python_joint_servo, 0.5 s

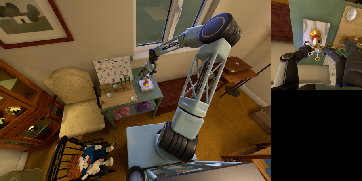R joints 37 48 43 102 -38 43 -78, 740 -36 983, 5 10 -99, -23 97 9, 33, tips 0 -29 176, 30 95 176, 0 27 178, -30 95 177. Torso joints 599. Base. Head -7 54. Camera 13 194 1740, 58 -7 -81, -13 -99 0
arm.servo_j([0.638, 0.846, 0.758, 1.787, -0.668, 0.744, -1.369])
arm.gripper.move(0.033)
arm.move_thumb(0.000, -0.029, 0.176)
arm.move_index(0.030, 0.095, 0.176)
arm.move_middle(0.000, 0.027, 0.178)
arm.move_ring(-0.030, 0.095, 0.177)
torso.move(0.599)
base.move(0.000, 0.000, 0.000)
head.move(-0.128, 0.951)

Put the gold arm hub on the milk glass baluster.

arm.servo_j([0.633, 0.852, 0.749, 1.789, -0.675, 0.733, -1.364])
arm.move_thumb(0.000, -0.036, 0.175)
arm.move_index(0.030, 0.107, 0.170)
arm.move_middle(0.000, 0.031, 0.178)
arm.move_ring(-0.030, 0.109, 0.169)
